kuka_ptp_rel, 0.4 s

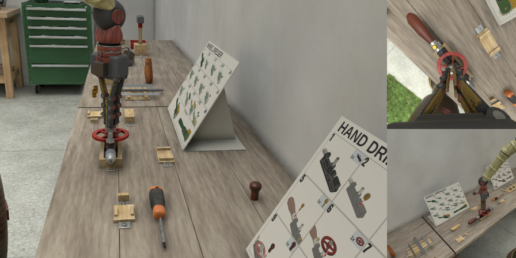R joints -15 8 35 102 2 35 162, 497 134 886, -2 2 -100, 53 -85 -2, 6. Torso joints 196. Base. Camera 133 -909 1255, 49 80 -34, 86 -51 4

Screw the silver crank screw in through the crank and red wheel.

PTP_REL {A1 -0.16, A2 0.00, A3 -0.01, A4 0.03, A5 -0.72, A6 -0.07, A7 3.49}
GRIP(20.7)
